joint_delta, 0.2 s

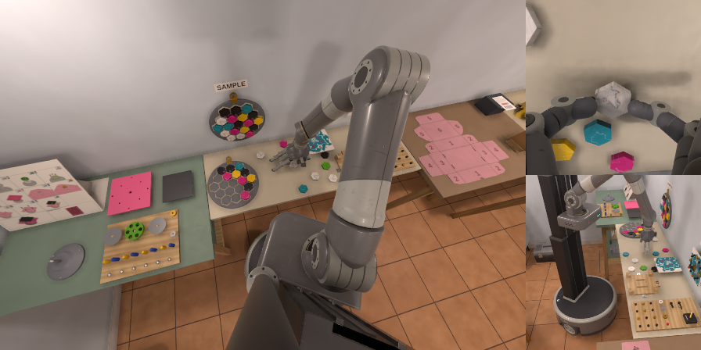R joints -8 47 14 113 -28 26 -85, 511 172 27, -1 3 -100, -44 90 3, 36, tips 0 -31 158, 30 113 166, 0 28 160, -30 117 164. Torso joints 830. Base. Head 19 64. Camera -1 176 878, 41 14 -90, 32 -95 0

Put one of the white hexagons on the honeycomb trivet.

R447478478516550494552485t500502499i500497502m500497499r500501499 T501 B500500500 E500500
